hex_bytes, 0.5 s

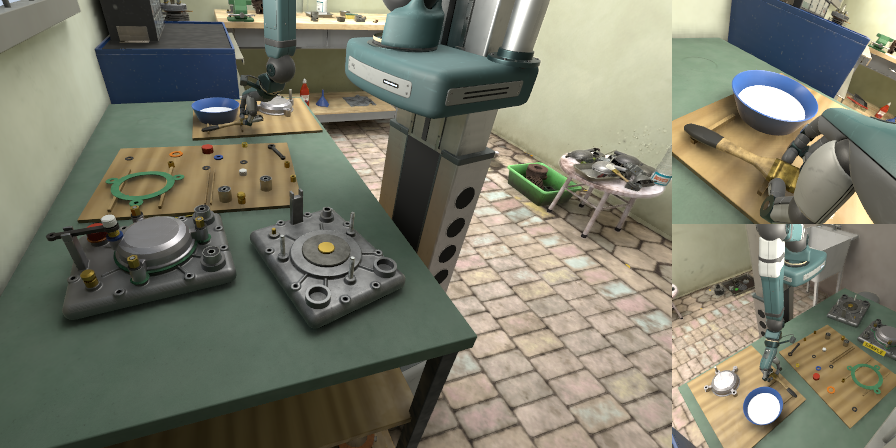R -265 421 1085, -34 93 -13, -43 -3 90, 11, tips 17 27 108, 18 63 109, 6 45 62. Base. Camera 1251, 3 59 81, 100 -6 0

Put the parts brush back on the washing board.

7D97FE848800800800FFF800800800800800800800800800800800800
